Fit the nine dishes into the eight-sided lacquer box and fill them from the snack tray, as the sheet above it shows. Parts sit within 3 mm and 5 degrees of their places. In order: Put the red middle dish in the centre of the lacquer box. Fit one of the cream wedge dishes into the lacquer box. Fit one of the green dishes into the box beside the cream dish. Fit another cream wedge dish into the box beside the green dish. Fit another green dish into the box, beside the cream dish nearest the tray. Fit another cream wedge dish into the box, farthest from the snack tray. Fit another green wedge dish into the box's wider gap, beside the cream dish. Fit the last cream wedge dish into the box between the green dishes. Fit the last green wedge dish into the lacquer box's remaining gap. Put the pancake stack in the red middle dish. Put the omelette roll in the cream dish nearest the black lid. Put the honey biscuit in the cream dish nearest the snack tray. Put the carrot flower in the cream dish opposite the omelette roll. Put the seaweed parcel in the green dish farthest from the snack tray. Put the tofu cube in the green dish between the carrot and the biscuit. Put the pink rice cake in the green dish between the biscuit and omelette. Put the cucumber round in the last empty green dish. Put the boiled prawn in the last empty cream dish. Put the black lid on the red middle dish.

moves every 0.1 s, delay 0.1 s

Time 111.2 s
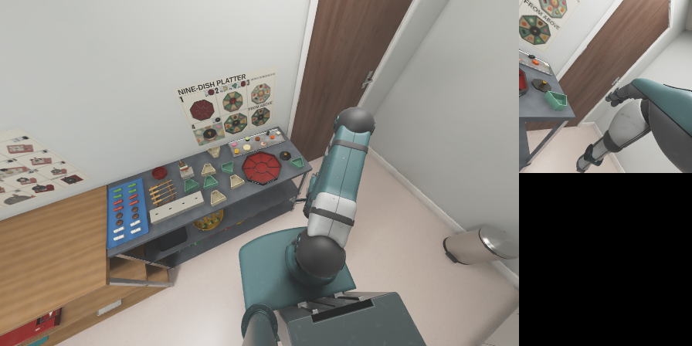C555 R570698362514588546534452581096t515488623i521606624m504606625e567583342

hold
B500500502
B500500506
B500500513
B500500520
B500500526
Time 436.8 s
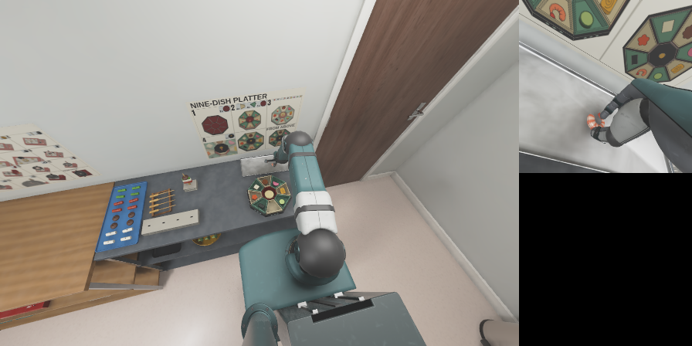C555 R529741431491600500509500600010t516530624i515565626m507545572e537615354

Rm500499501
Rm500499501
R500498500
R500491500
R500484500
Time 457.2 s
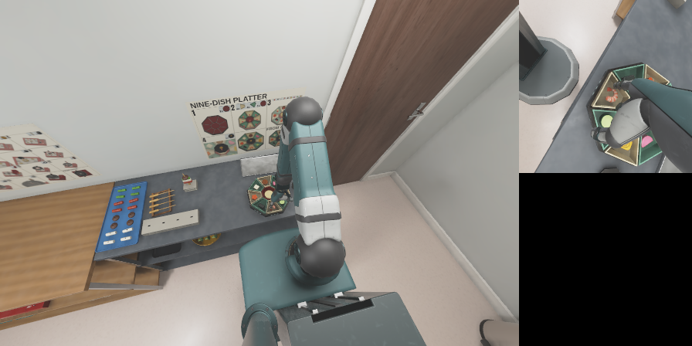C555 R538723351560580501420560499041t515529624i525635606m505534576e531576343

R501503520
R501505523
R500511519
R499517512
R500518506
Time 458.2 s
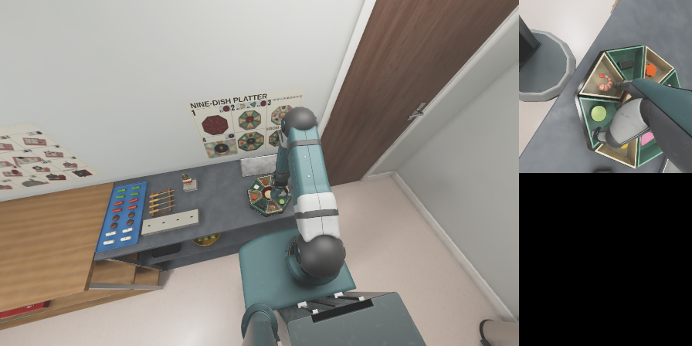C555 R538733360560580501420560498041t515529624i525635606m505534576e531587348

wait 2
R500500499
R501500497
R501499496
R501499496
hold
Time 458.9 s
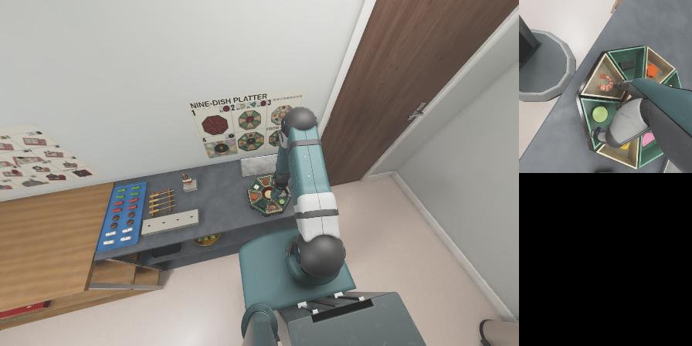C555 R539733359560580501420560499041t515529624i525635606m505534576e531587348

hold
hold
R500496500
R500491501
R500485501
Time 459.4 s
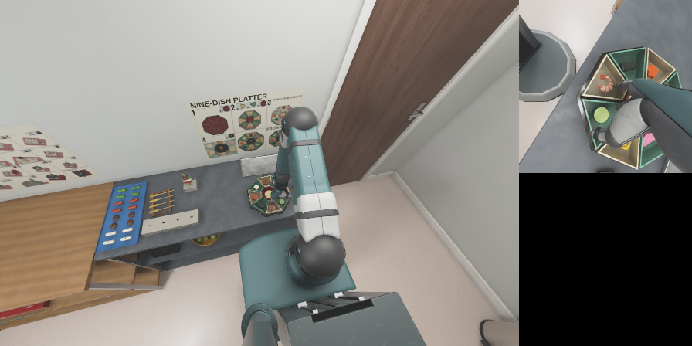C555 R539732359560580501420560499041t515529624i525635606m505534576e532585348

R501481500
R501481500
R500484500
R500491499
R500497500
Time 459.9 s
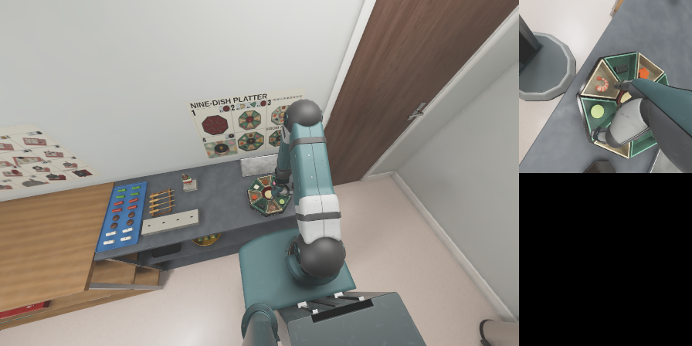C555 R539724359560580501420560499041t515529624i525635606m505534576e532578345

hold
hold
R513500495500504500500
R525500490500509500500
R532501487500511500500
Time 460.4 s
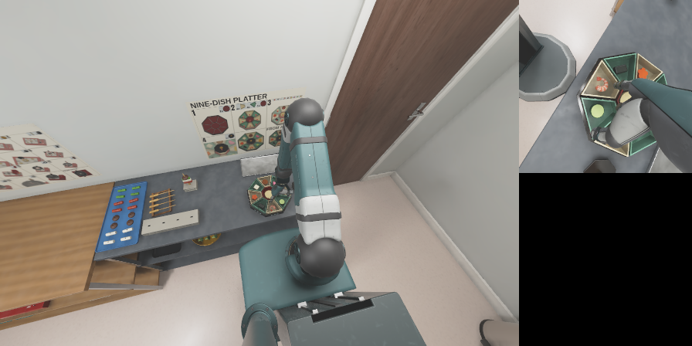C555 R541723358560580500420560500041t515529624i525635606m505534576e534578344

R530501488500510500500
R518500492500506500500
R506499497
hold
R500500500
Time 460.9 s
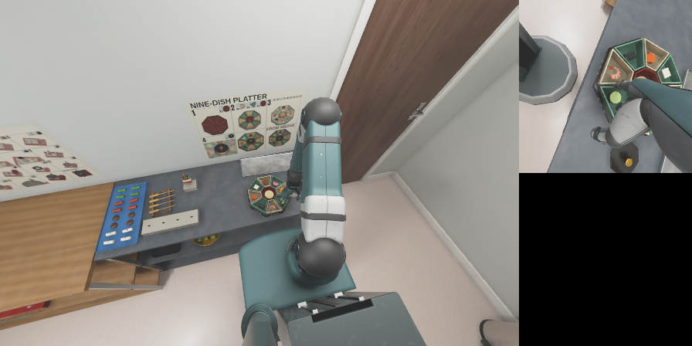C555 R552723353560580492421560511041t515529624i525635606m505534576e543577344

hold
hold
hold
R500500499
hold
hold
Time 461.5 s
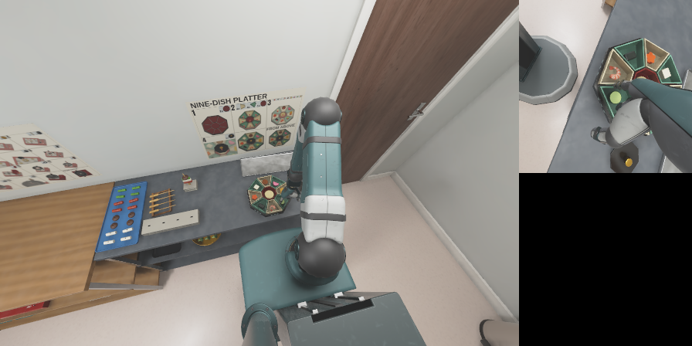C555 R552723353560580492421560511041t515529624i525635606m505534576e543577344

hold
R505502500
R511505500
R512510500
R508515500
R503516500
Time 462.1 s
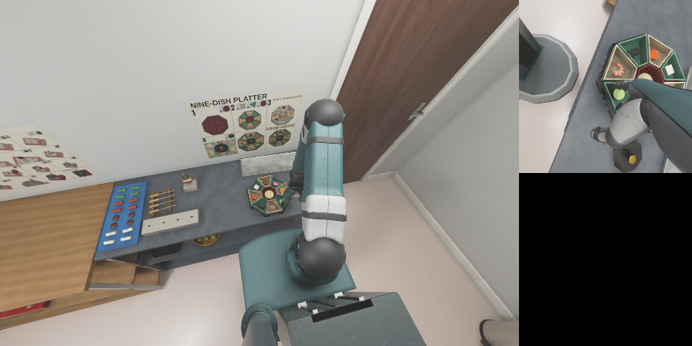C555 R555726353560580492421560511041t515529624i525635606m505534576e546579345

R501514500
R500510500
R500507499
R500503500
R500501500
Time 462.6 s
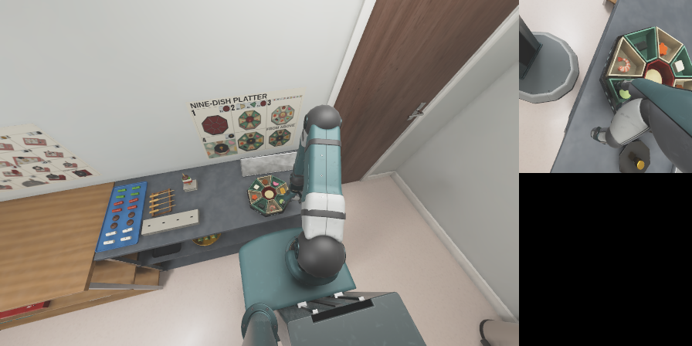C555 R556732353560580492421560511041t515529624i525635606m505534576e547585348

hold
hold
R500500502
R501500503
R501500504
R501500503
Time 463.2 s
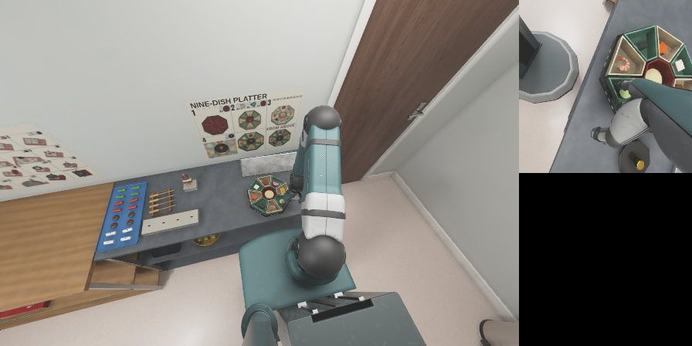C555 R556732354560580492421560511041t515529624i525635606m505534576e547586348

R500500502
hold
hold
hold
R500496499
R500490498
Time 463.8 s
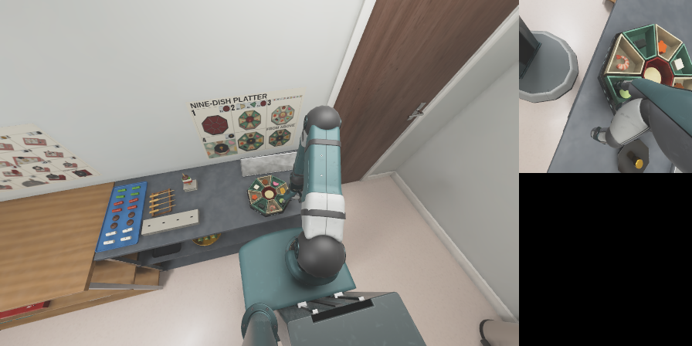C555 R556732354560580492421560511041t515529624i525635606m505534576e547585348

R500482499
R499478501
R496482506
R493489510
R494496508
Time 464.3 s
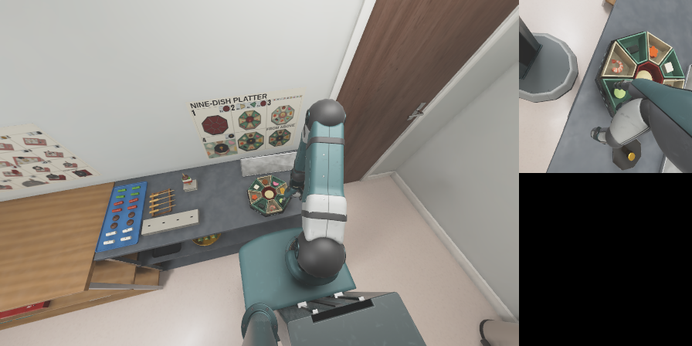C555 R555724356560580492421560511041t515529624i525635606m505534576e546578344

hold
R500500500
hold
R500500502
R500500513
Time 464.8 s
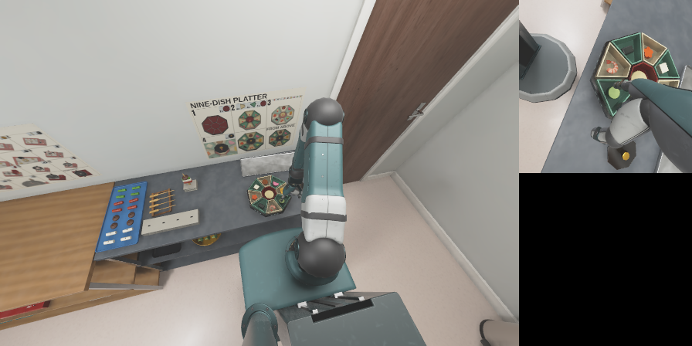C555 R554723357560580492421560511041t515529624i525635606m505534576e545578344

R500500527
R500500541
R500500551500501500500
R500500555
R501500554
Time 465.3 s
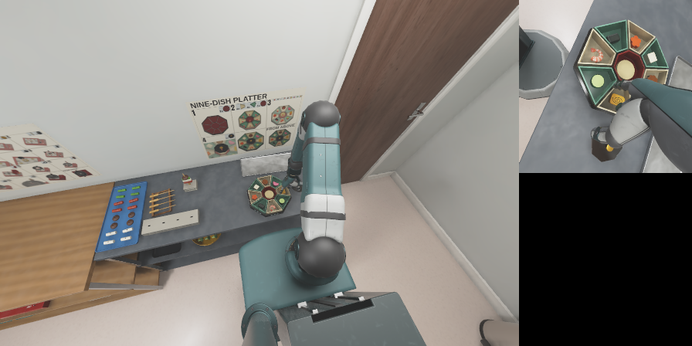C555 R554723376560580491421560511041t515529624i525635606m505534576e544584347

R501500546
R500500535
R500500520
R500500507
hold
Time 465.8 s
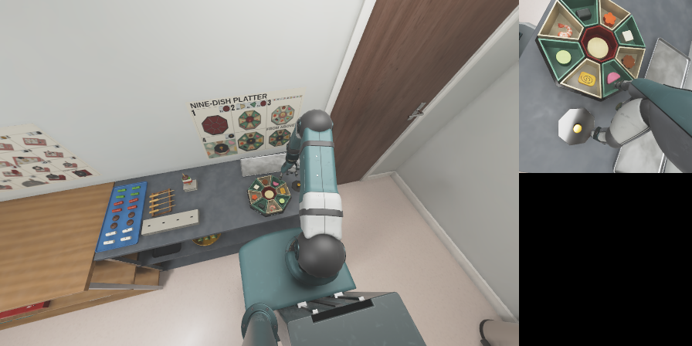C556 R554723394560580491421560511041t515529624i525635606m505534576e544591350

hold
R494500497
R487501493
R480503489
R478504487
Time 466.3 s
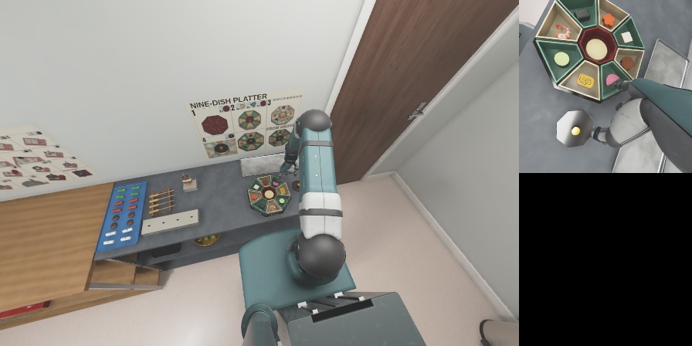C555 R551724392560580491421560511041t515529624i525635606m505534576e541589350

R481509489
R487515492
R493518496
R497517499
R500512500
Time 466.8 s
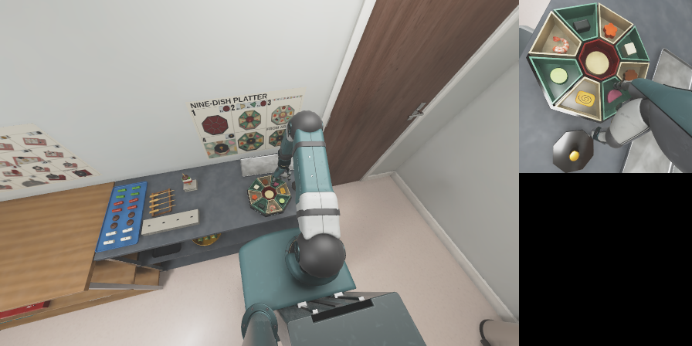C555 R544730388560580491421560511041t515529624i525635606m505534576e537594351

R500508500
R500504500
hold
hold
hold
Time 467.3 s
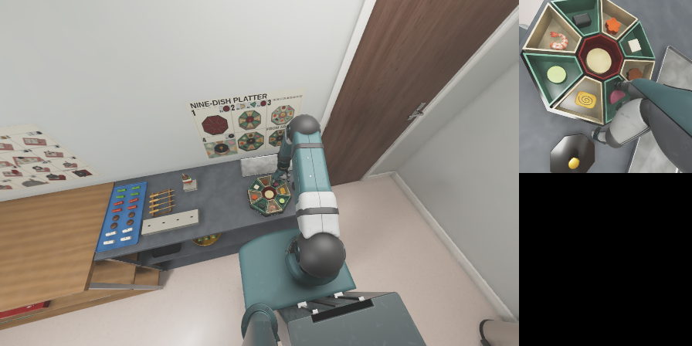C555 R544733388560580491421560511041t515529624i525635606m505534576e537596352

R502500500
R503500501
R503500503
R502500504
R502500504
R501500503
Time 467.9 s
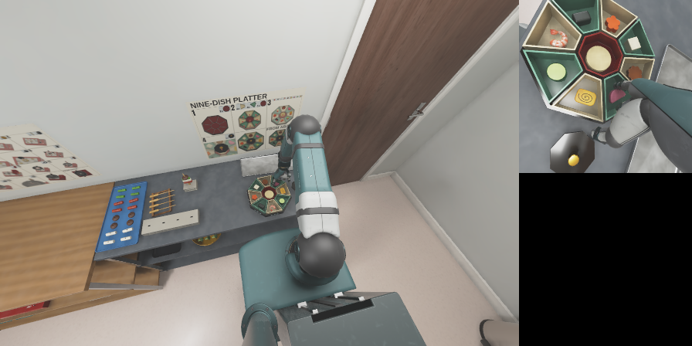C555 R545733389560580491421560511041t515529624i525635606m505534576e538596352

hold
hold
R500500500
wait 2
R500496500
R500491499
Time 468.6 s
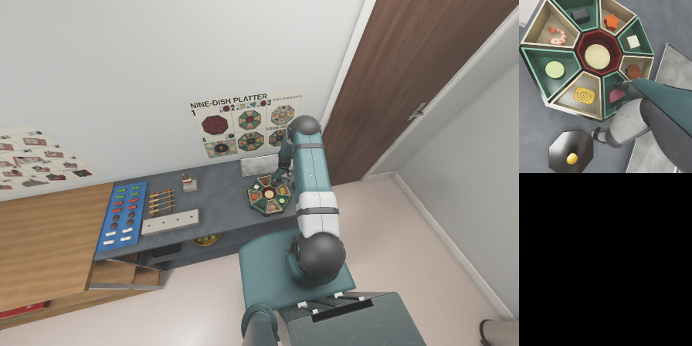C555 R545733390560580491421560511041t515529624i525635606m505534576e538596352

R500485499
R500481499
R500481500
R500484500
R500491500
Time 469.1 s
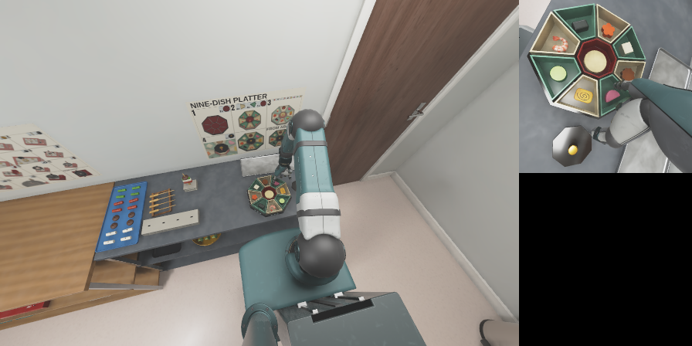C555 R545724389560580492421560511041t515529624i525635606m505534576e538589349

R500497500
hold
hold
R489500502500502500500
R477500505500504500500
R466500508500506500500
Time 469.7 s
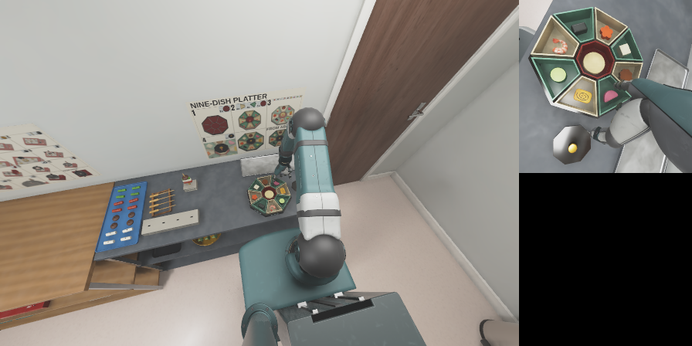C555 R543723390559580491421560512041t515529624i525635606m505534576e537588349

R461500509500506500500
R464500508500506500500
R471500506500505500500
R483500504
hold
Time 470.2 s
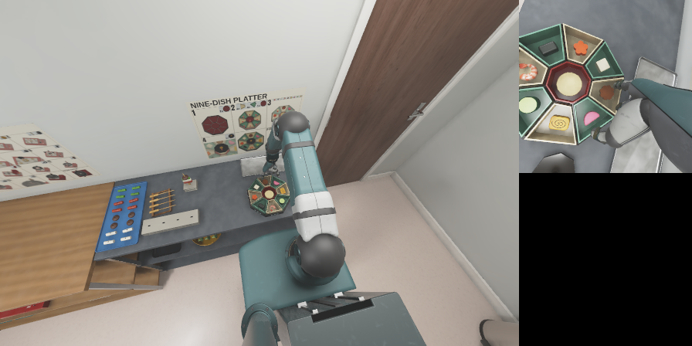C555 R525723394558580484423560520041t515529624i525635606m505534576e526592349

hold
hold
R501507500
R502514501
R502519501
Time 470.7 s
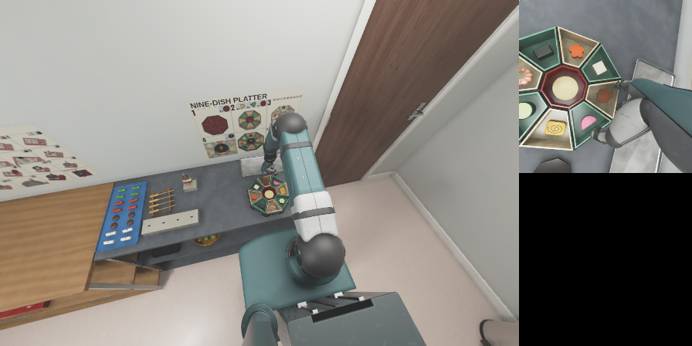C555 R524724394558580484423560521041t515529624i525635606m505534576e526593350

R501520500
R500516499
R499510500
R500505500
R500502500
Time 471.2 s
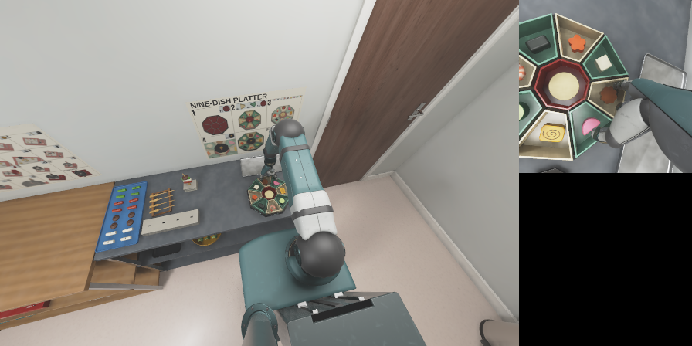C555 R525733394558580484423560520041t515529624i525635606m505534576e526600351

hold
hold
R501500500
R502500500
R502500499
hold
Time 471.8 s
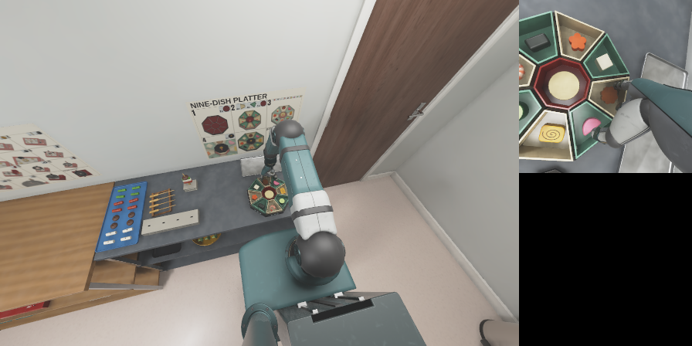C555 R525733394558580484423560520041t515529624i525635606m505534576e526600352

R501500499
hold
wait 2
R499496501
R499491501
R499485501
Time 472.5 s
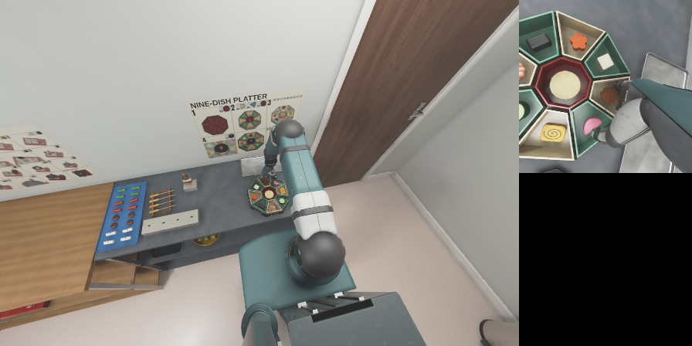C555 R525732394558580484423560521041t515529624i525635606m505534576e526599351

R500480500
R500480500
R501484499499500500500
R500491500
hold
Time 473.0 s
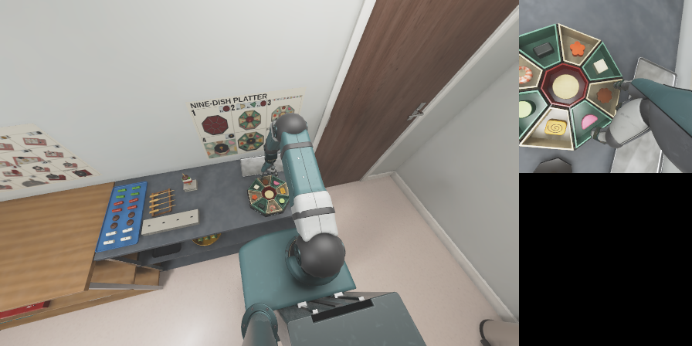C555 R525724394558580484423560520041t515529624i525635606m505534576e526592350

hold
hold
R507500502
R515501504
R522503506
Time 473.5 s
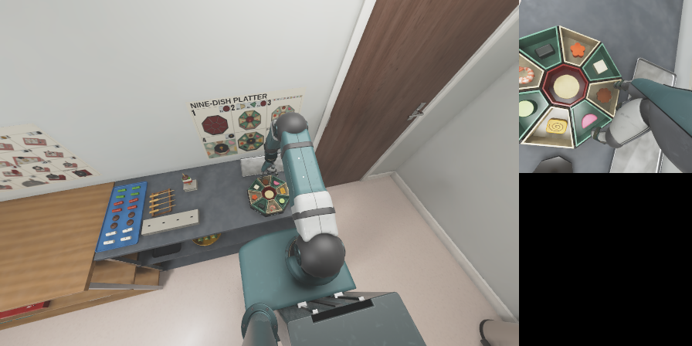C555 R526723394558580484423560520041t515529624i525635606m505534576e527592350

R525504508
R522509507
R516515504
R508518502
R502517500
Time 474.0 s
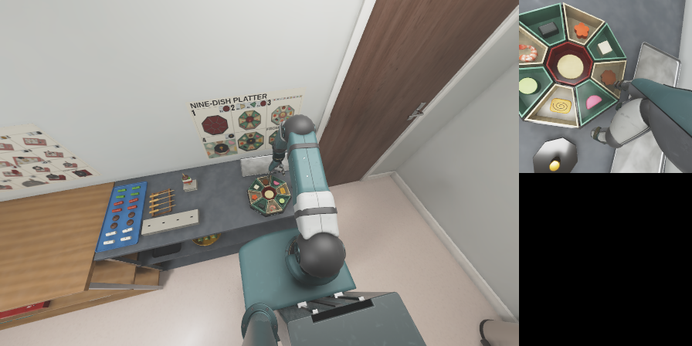C555 R537728397558580484423560520041t515529624i525635606m505534576e534598352

R500513500
R500509500
hold
hold
hold
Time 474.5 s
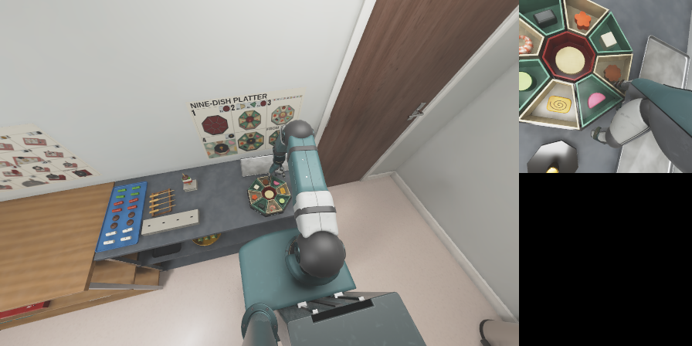C555 R537733397558580484423560520041t515529624i525635606m505534576e534602353

R499500499
R498500499
R498500499
R498500499
hold
hold
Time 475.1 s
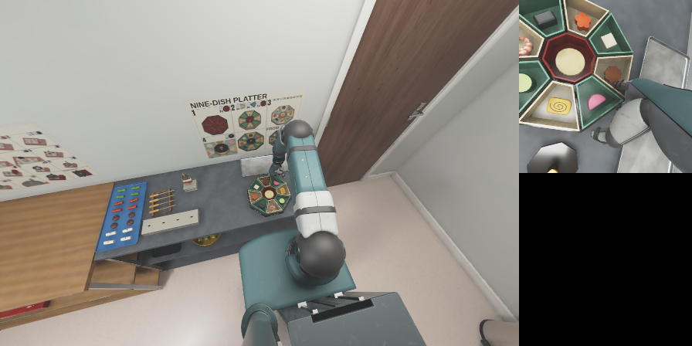C555 R537733397558580484423560520041t515529624i525635606m505534576e533602353

hold
R500496501
R501491501
R501485501
R501480500
R500480500
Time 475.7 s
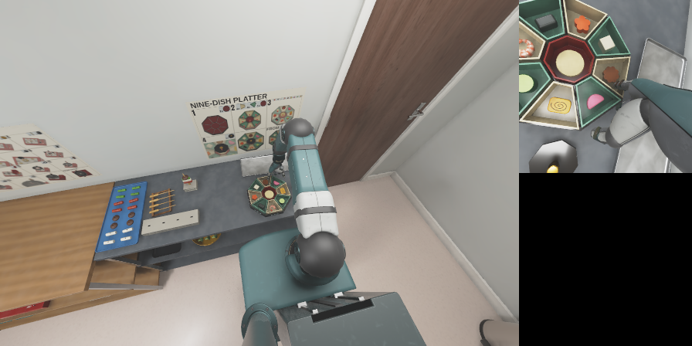C555 R537729397558580484423560520041t515529624i525635606m505534576e533597352

R500484500
R500491499500500500500
hold
hold
hold
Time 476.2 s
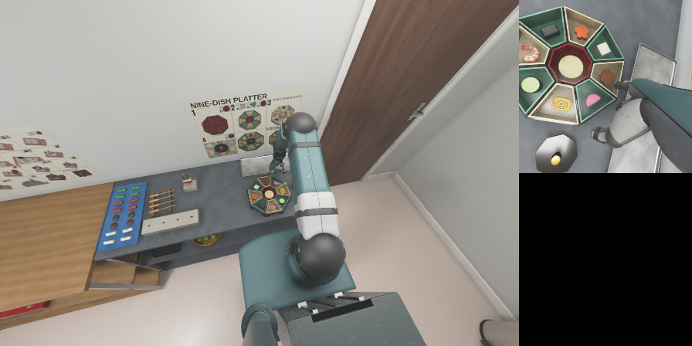C555 R537723397558580484423560520041t515529624i525635606m505534576e533593351

Rt500513499i498490508
Ri498492507
Rt501514498i498487509
Ri500486509
Ri503486508
Ri503485507
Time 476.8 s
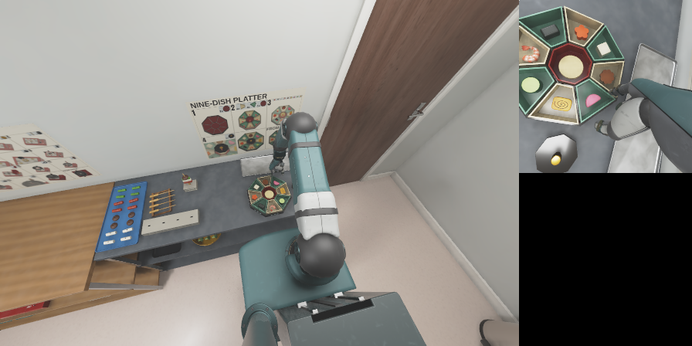C555 R537723397558580484423560520018t516544623i523619618m505534576e533593351

Rt500503499i502485506
Ri500485505
Ri499484504
Ri498484503
Rt499500500i498484502
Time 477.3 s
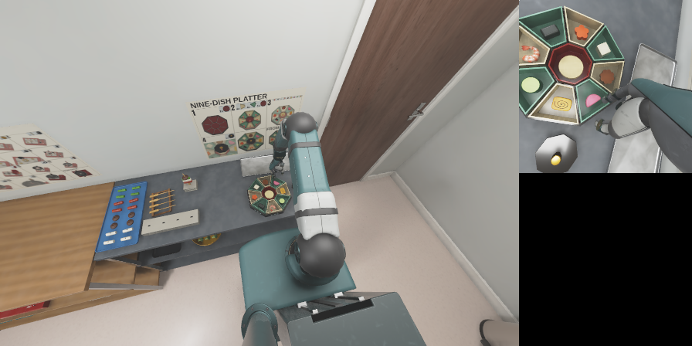C555 R537723397558580484423560520003t517546622i525593628m505535576e533593351

Rt499499501i498484501
R500500500501501500500i498484500
R501499497504508500500i499484499
R502499493508516501500i499484498
R503498489512524502500i499488498
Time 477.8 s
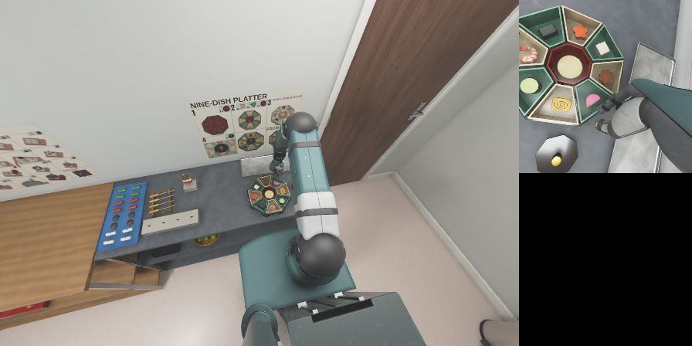C556 R537723396557581483424559528000t516544623i522567629m505535576e534590350

R504498485515530504500i499492498
R504498483517534506500i500496498
R504498482517535508500i500497498
R504498481517534510500i500496498
R505499481518534512500i499493497
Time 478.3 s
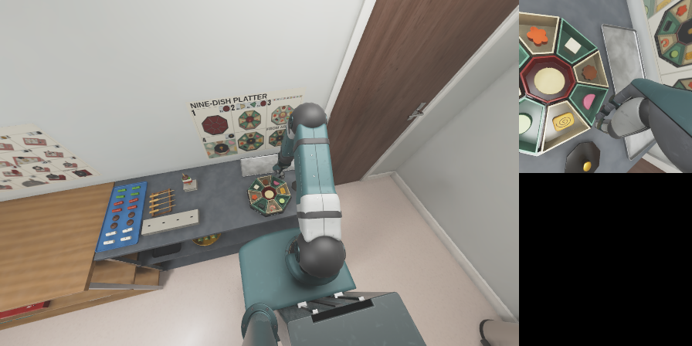C555 R538723388536591480451537579000t516544623i522556626m505535576e538581346

R505500480518533514500i499493497
R505502481518531515500i499494497
R504515484515525513500i499494497
R503530488511518510500i500494497
R502535494506509506500
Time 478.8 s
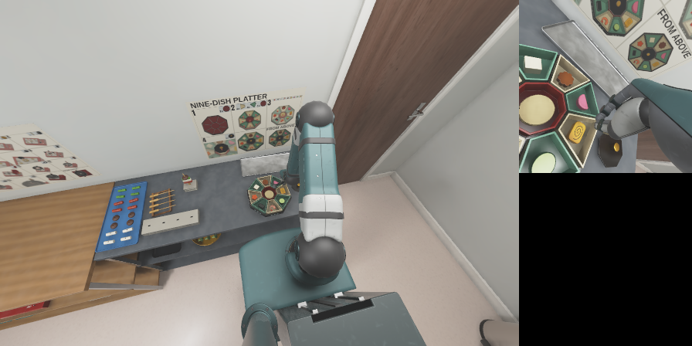C555 R539727379506600497495503600000t516543623i521553624m505534576e541587349

R501531498
R500520500
R500510500500500500500
R500503500
hold
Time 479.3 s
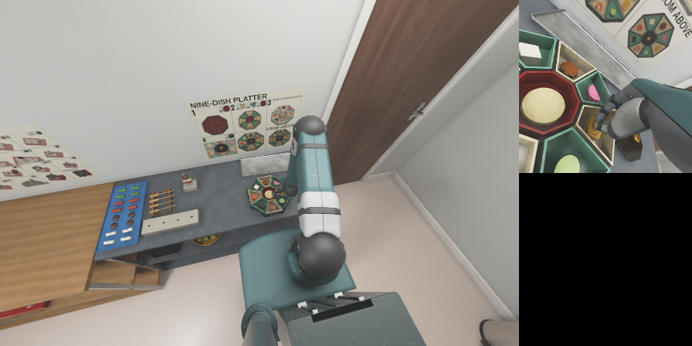C555 R539738378502600500500500600000t516543624i521552624m505534576e542597352

hold
hold
R502500499
R503500498500500499500
R503500498
R502500498
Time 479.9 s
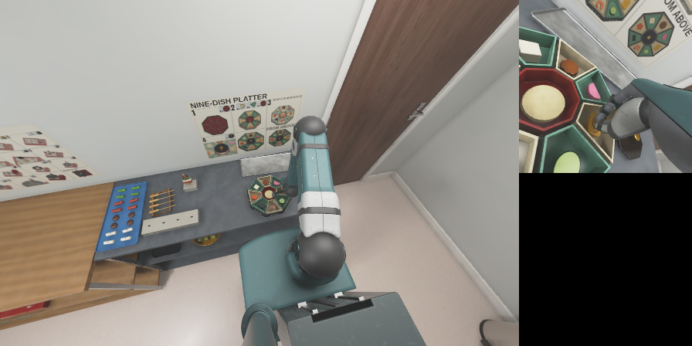C555 R540738378503600500500500600000t516543624i521552624m505534576e542597352

hold
hold
hold
R501499498499499499500
R502499497
hold
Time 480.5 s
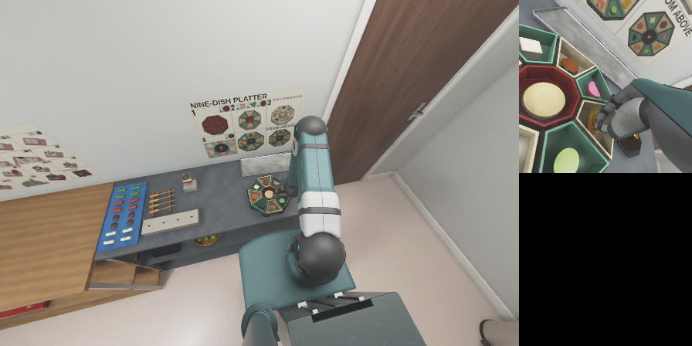C555 R541738377504600499499501600000t516543624i521552624m505534576e543597352

hold
hold
R500495500
R501490500
R501488500501501500500
R500489500
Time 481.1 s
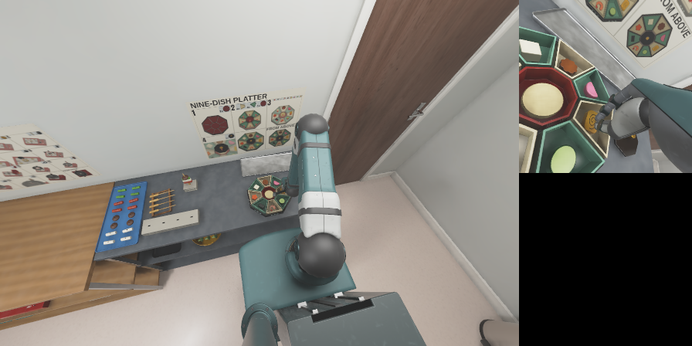C555 R541735377504600500500500600000t516543624i521552624m505534576e543594351

R499493500
hold
R500499500
hold
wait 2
R497507503500500501500
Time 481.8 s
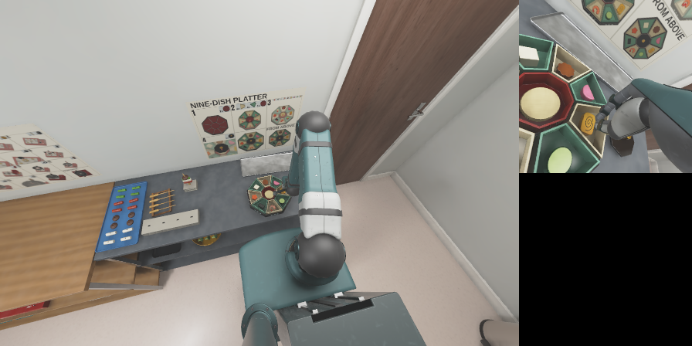C555 R541733377503600500500500600000t516543624i521552624m505534576e543592350

R495513505
R496515504
R498513501
R499509500
R500505500
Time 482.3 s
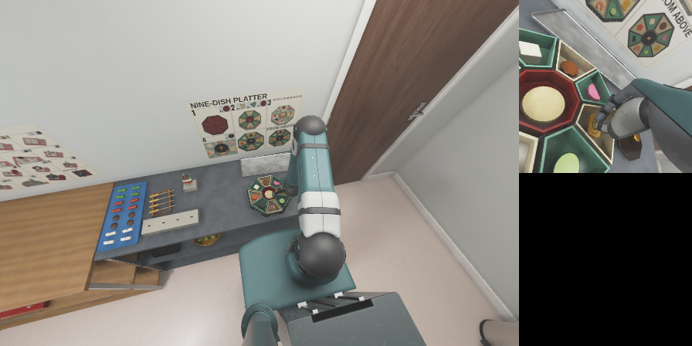C555 R539739378502600500500500600000t516543624i521552624m505534576e542598352

R500503500t501503499
Rt501505498
Rt502506497
Rt501505498
Rt501503499
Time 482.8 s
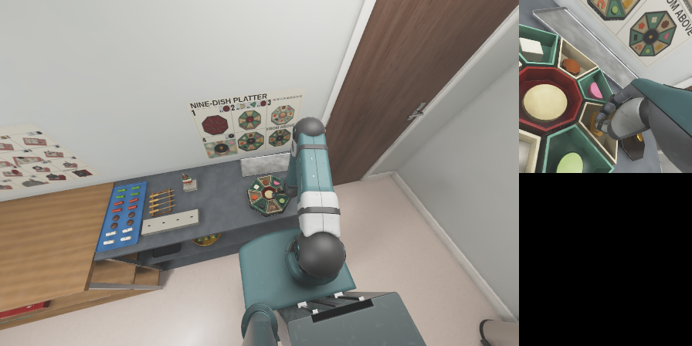C555 R539739378502600500500500600000t516544623i522553624m505534576e542599352

R501500499t501502500
R502501498
R502501498
R502501498
hold
R501501499499500500500t500502499
hold
